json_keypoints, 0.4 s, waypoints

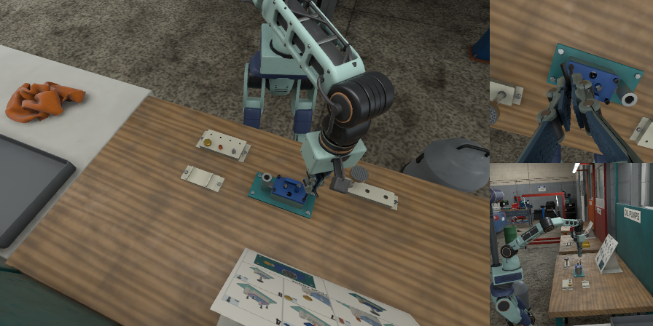R 624 18 154, 0 0 -100, 24 -97 0, 4. Base. Camera 888 -139 681, -52 -1 -85, -4 100 1
{"arm": {"points": [624.4, 17.1, 273.6, 621.3, 29.1, 153.6, 627.0, 6.0, 153.5]}, "base": [0.0, 0.0, 0.000]}

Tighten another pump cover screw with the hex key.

{"arm": {"points": [624.2, 17.1, 276.6, 622.0, 27.3, 156.6, 626.8, 7.9, 156.6]}}
